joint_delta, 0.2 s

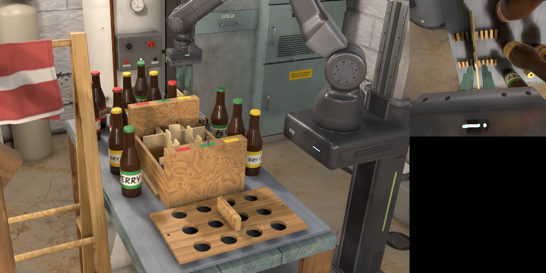R joints 39 43 85 0 51 -129, 414 -376 148, 0 0 -100, 100 0 0, 16. Torso joints 528. Base. Camera 1049 1099 741, -39 -81 -44, -90 43 3

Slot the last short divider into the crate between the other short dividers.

R503527514500460497500 B500500500
